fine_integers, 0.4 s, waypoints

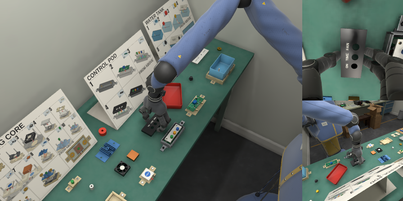R 763 -41 823, 1 0 -100, -98 22 -1, 53, tips 0 -39 177, 15 36 178, -15 36 178. Camera 488 703 1888, 24 -61 -75, -93 -37 0
76308,-4128,82268,-19635,24464,-60,5300,0,-3943,17663,1517,3603,17816,-1517,3609,17822

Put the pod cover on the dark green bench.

76286,-4064,82744,-19533,24522,-79,6706,0,-4563,17661,1517,4406,17817,-1517,4416,17823
